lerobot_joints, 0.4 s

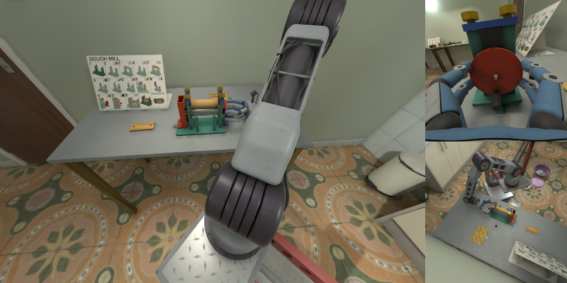R joints 79 52 105 60 102 -65, 598 -361 86, 73 69 0, 68 -72 -10, 82, tips 19 -49 147, 18 49 146, -18 49 147, -18 -49 146. Torso joints 308. Base. Head -51 47. Camera 291 128 480, 43 -53 -73, -78 -62 0
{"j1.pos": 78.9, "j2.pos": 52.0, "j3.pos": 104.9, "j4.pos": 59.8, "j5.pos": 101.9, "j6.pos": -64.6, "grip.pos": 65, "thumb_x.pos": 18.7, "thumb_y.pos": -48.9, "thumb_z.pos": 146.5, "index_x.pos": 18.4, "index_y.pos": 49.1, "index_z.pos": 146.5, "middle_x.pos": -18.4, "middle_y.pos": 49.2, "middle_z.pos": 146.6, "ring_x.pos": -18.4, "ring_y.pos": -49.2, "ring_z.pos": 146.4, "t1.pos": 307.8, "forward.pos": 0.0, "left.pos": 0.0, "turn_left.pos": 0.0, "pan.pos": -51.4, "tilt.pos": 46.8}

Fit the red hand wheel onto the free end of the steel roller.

{"j1.pos": 79.0, "j2.pos": 52.0, "j3.pos": 104.9, "j4.pos": 59.8, "j5.pos": 101.9, "j6.pos": -64.6, "grip.pos": 99, "thumb_x.pos": 19.4, "thumb_y.pos": -73.4, "thumb_z.pos": 142.5, "index_x.pos": 18.4, "index_y.pos": 69.7, "index_z.pos": 143.8, "middle_x.pos": -18.4, "middle_y.pos": 69.9, "middle_z.pos": 143.9, "ring_x.pos": -18.4, "ring_y.pos": -68.7, "ring_z.pos": 143.6, "t1.pos": 307.8, "forward.pos": 0.0, "left.pos": 0.0, "turn_left.pos": 0.0, "pan.pos": -51.3, "tilt.pos": 46.8}
